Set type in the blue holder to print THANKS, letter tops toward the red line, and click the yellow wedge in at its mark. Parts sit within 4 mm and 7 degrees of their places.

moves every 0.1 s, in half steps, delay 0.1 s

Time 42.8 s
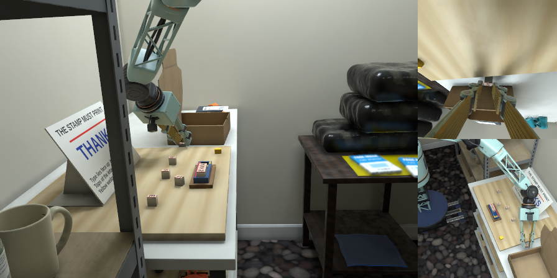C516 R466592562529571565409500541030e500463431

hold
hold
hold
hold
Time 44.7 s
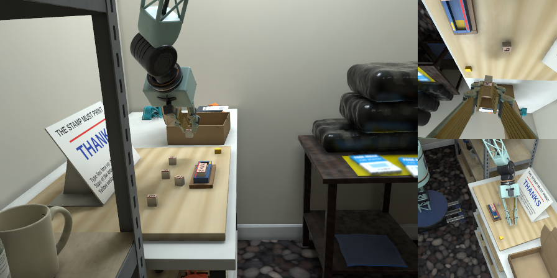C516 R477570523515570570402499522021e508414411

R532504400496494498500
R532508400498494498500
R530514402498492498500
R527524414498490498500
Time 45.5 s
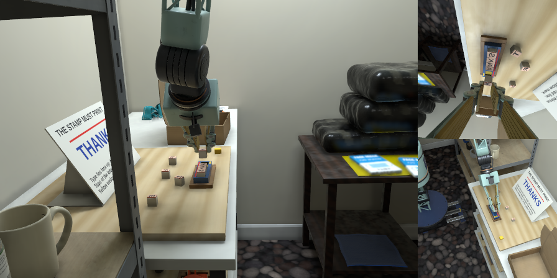C516 R488575486505570571400499508021e508403401

hold
hold
hold
hold
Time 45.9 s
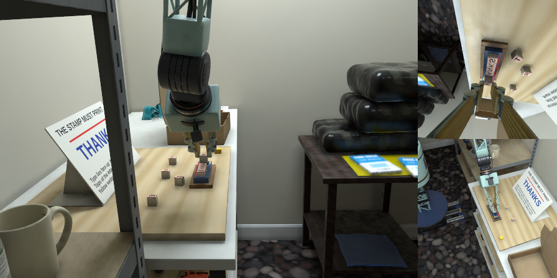C516 R488578486505570571400500507021e507405402

hold
R498508500
R496514498
R496520496
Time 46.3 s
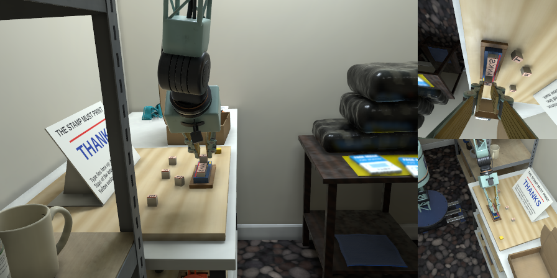C516 R488579486505571571400500507021e507406402

R500520496
R500518496
R500514496
R500506498
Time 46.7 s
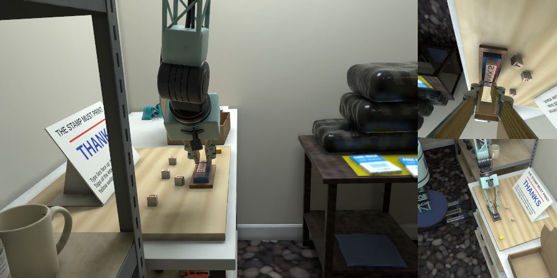C516 R488583485505571571400500507021e504409403

R500502500
hold
hold
R500502500500498500510
R500502500500498500509
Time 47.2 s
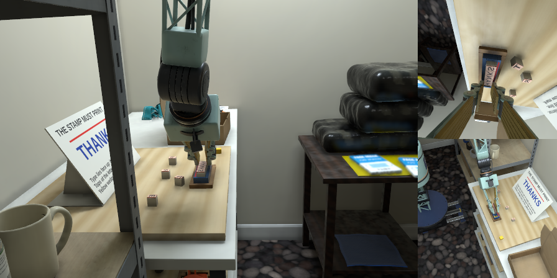C516 R488583485505570571400500507021e504410403

hold
hold
hold
hold
hold
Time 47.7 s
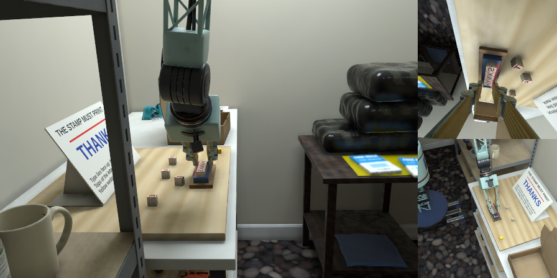C516 R488584485504570571400500506030e504410404

hold
R500486500500502498500
R498472500498504496500
R494472496495510490500
R490486493493514484500
R481494485489516483500
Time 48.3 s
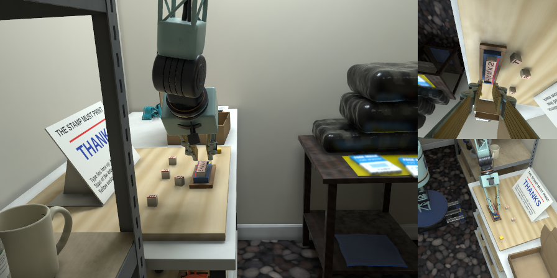C516 R488579485509571570400503510030e504406401

R477492479487518487500
R475492478483518491500
R472496474480516495500
R472496472476516500500
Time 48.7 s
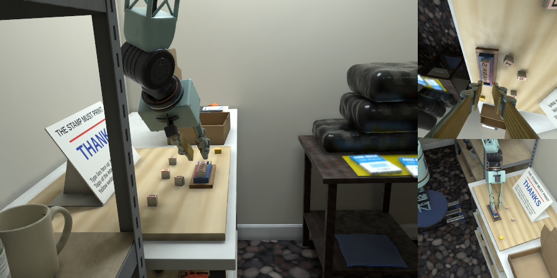C516 R483578481524576561403514520030e499406396

R472498470472516506500
R472500472471516510500
R474500472469514514500
R474500474467512516500
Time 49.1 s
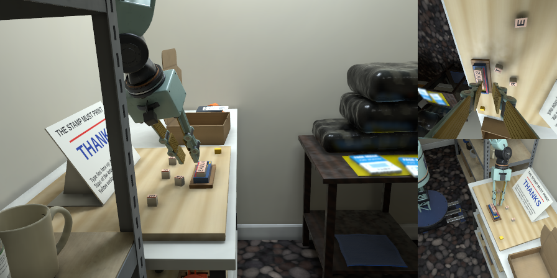C516 R477577475528586543406516529030e500405395

R479502477467512520500
R483506481467514524500
R489508485468514526500
R493508490470512530500
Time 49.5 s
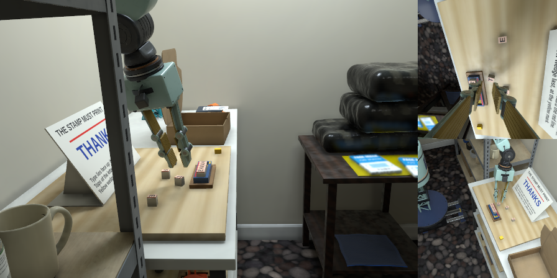C516 R472578469520596521407512534030e505404399

R498512494472512530500
R502518500479510523500
R504522502487506517500
R504516500
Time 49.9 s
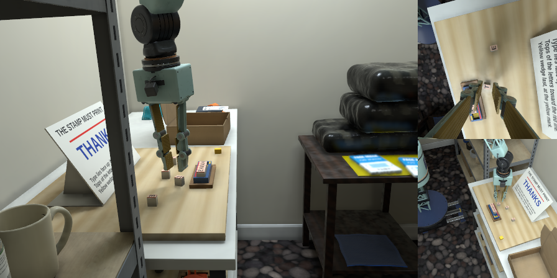C516 R471580468504600503409502541030e514404407

R504504500498502504500
hold
hold
R502518502
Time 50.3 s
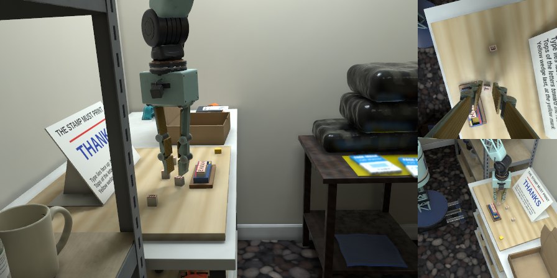C516 R471582468500600500409500542030e516405409

R502532502
R500534502
R500520500
R500512500500500500500
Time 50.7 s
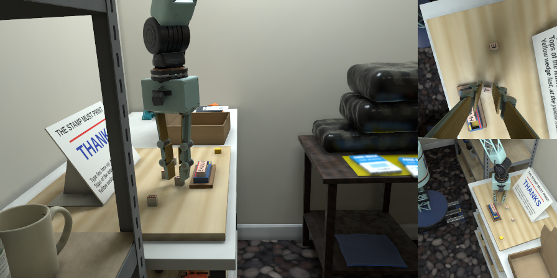C516 R471587468500600500409500542030e515408411

hold
R500502500
R500500500500500500470
hold
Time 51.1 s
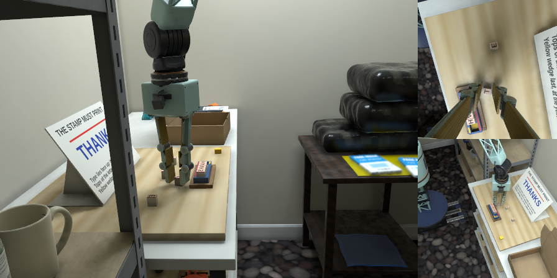C516 R471588468500600500409500542030e514409412

hold
hold
hold
hold
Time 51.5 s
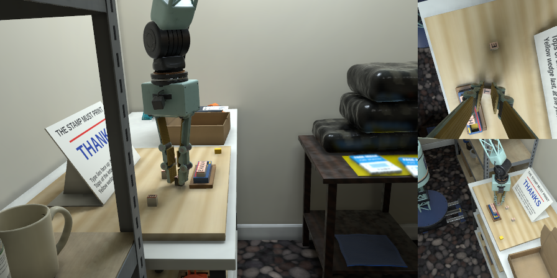C516 R471588468500600500409500542021e514410412

R500484500500504500500
R500470500500508500500
R500468500500520500500
R502482502500532500500
R502488504498538500500
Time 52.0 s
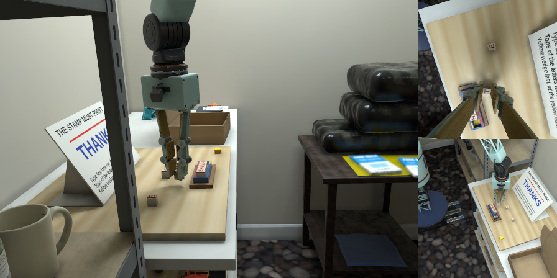C516 R471584468500600500413500549021e515406410

R504484506500538500500
R504486508500538500500
R504488508500538500500
R507488510500538500500
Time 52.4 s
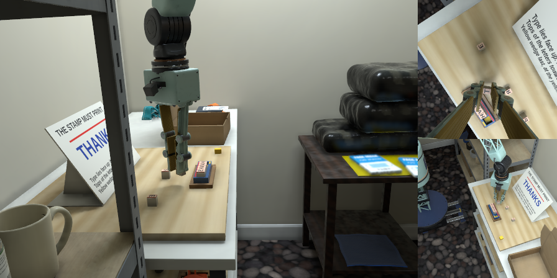C516 R472581469500600500430500571021e517405410

R509488509500538498500
R509490511500538500500
R509492513500538500500
R511492513500538500500
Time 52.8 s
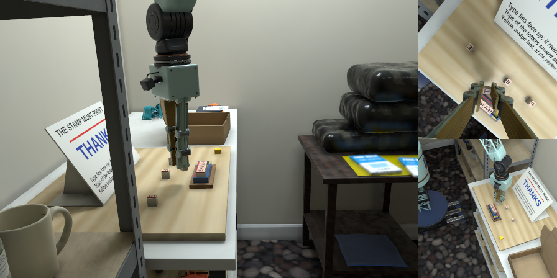C516 R474578472500600500452500588021e519404410

R511492513500538500500
R511494515500538500500
R511494515500538500500
R511494517500538500500
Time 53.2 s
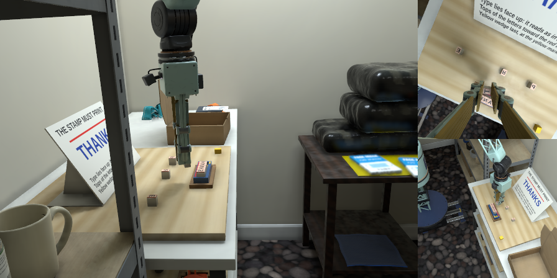C516 R476577475500600500479500598021e521403411

R511494517500536500500
R511494517500538498500
R513496517500538498500
R513498517500538500500
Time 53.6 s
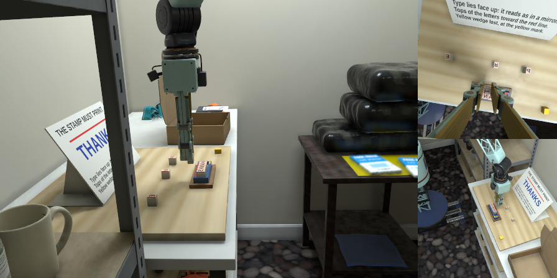C516 R478575478500600500507500600021e523403412

R513498517502538500500
R511498517502538500500
R511498517500538500500
R511498517500538500500
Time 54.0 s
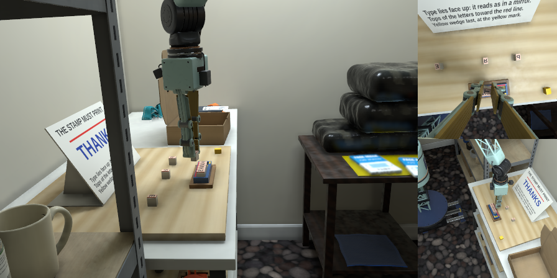C516 R481575482500600500535500594021e525404414

R513498517500538500500
R513500517502538500500
R511502517500538500500
R509500515500538500500
